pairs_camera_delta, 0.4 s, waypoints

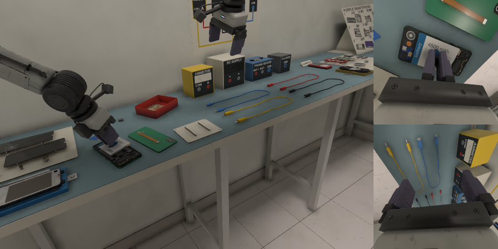R 121 -257 707, -5 70 71, -56 -61 56, 94. L -216 37 625, 35 65 67, 83 12 -55, 8. Base. Camera 1193, -9 -89 -45

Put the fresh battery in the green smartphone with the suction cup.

R: position x=+0 y=+0 z=+0 | L: position x=+0 y=+10 z=+5 grip=-8 | base forward=+0 left=+0 turn_left=+0.0
